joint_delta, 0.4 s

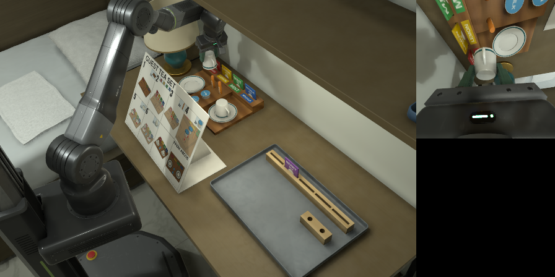R joints -35 59 48 21 66 -66, 632 411 138, -6 36 -93, -100 -7 4, 50. Torso joints 451. Base. Camera 187 -904 1126, 20 66 -72, 92 -38 -10

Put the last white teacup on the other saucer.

R466467640552393394490 B500500500
